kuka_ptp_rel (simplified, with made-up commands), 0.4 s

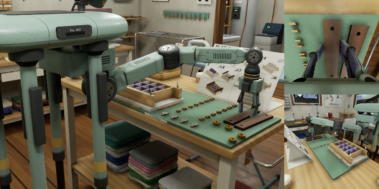R joints 9 105 96 60 74 93 -64, 726 -413 878, 1 0 -100, -10 -100 0, 51. Torso joints 585. Base. Camera -531 -917 1354, 71 64 -31, 67 -74 1

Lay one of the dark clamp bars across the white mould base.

PTP_REL {A1 -0.11, A2 -0.20, A3 0.10, A4 0.23, A5 0.08, A6 -0.21, A7 -0.08}
GRIP(32.7)
